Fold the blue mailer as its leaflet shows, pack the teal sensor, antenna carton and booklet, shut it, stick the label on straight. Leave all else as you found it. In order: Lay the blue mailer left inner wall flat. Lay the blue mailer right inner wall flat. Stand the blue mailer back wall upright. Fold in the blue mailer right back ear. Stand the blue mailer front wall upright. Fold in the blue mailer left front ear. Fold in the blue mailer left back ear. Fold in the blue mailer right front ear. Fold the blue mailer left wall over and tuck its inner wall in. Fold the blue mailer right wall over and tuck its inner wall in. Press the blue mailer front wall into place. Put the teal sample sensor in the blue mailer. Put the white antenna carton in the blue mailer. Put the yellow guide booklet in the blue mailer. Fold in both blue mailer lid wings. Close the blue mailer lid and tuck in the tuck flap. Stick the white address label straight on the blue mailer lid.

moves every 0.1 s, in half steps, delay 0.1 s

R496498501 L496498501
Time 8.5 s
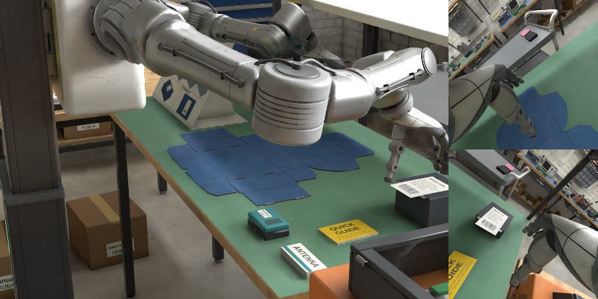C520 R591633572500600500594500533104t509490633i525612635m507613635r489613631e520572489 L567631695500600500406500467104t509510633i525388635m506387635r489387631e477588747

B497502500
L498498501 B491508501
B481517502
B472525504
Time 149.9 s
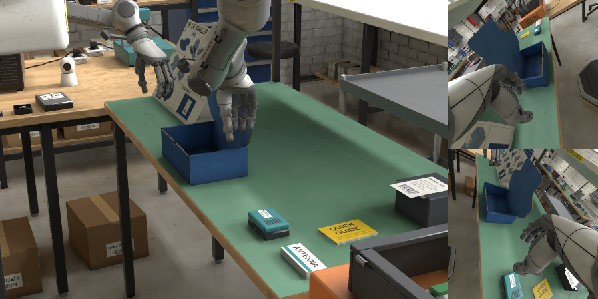C520 R503624611500600500532500595059t512513634i525588635m507589635r489589631e507526514 L448636739500600500422500563049t513482634i525417635m507417635r489416631e348570756

hold
hold
hold
hold
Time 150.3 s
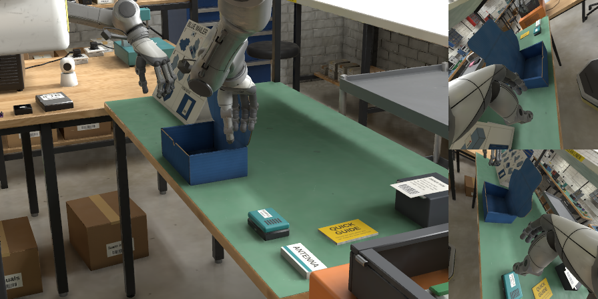C520 R503624611500600500532500595059t512513634i525588635m507589635r489589631e507526514 L448636739500600500422500563049t513482634i525417635m507417635r489416631e347570756

R499504498 L499504498
R499518498e501518502 L499516498e504520500
R499534498e501536502 L499534498e503538501
R497548499e501550502 L499548498e503550501
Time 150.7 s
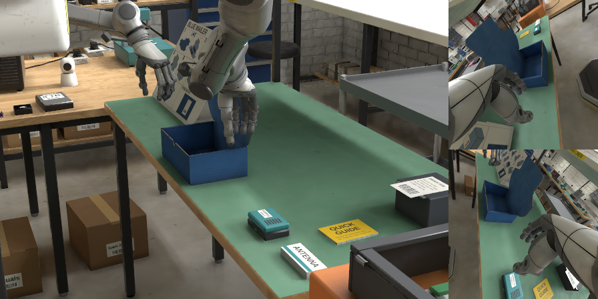C520 R504628611500600500532500595059t512513634i525588635m507589635r489589631e507530514 L448640739500600500422500563049t513482634i525417635m507417635r489416631e348573756

R497554499e501554502 L499554498e504552499
R499552498e501552502 L497550499e503550497
R499544496e501544502 L497542497e502546499
R497538497e501540502 L497536497e503542501
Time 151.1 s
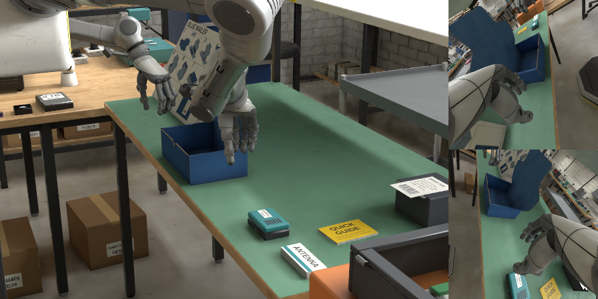C520 R504638611500600500532500595059t512513634i525588635m507589635r489589631e507541514 L448651739500600500422500563049t513482634i525417635m507417635r489416631e348583755

R497530499e500532500 L499528498e503538503
L499514498e503524503
hold
R499498498
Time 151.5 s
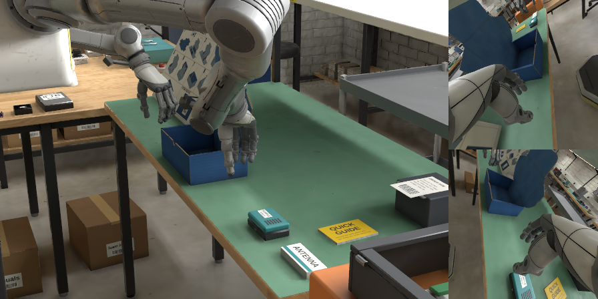C520 R504642611500600500532500595059t512513634i525588635m507589635r489589631e507545514 L448655738500600500422500563049t513482634i525417635m507417635r489416631e347588756

hold
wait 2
Rt500498500i500504501m500501500r500499500
Rt498491501i500511502m500507501r499487496
Rt497483501i500515502m500515501r499465480
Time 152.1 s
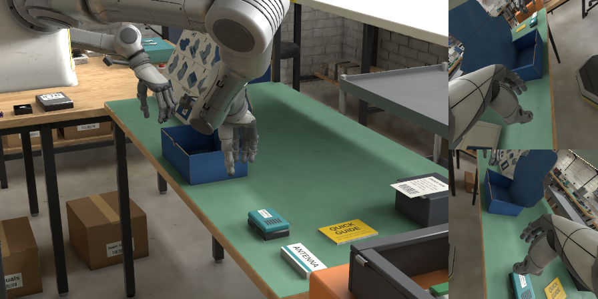C520 R504642611500600500532500595061t512512634i525591636m507589635r489588631e507545514 L448655738500600500422500563049t513482634i525417635m507417635r489416631e348588756

Rt497481499i501519499m500520500r500456453
Rt498486498m500517499r501470448
Rr501489465
Rr501500484
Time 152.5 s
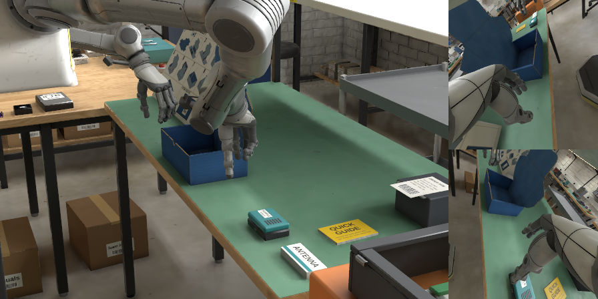C520 R504642611500600500532500595099t509493634i526609636m507609636r488544588e507545514 L448655738500600500422500563049t513482634i525417635m507417635r489416631e348588756

Ri500503499r500500494
R500498496500502500500t500502501i500501500m500499500
R521500477497520497500t500503501i500501500
R545500455493542492500t500510503i500497501m500496501r500500498
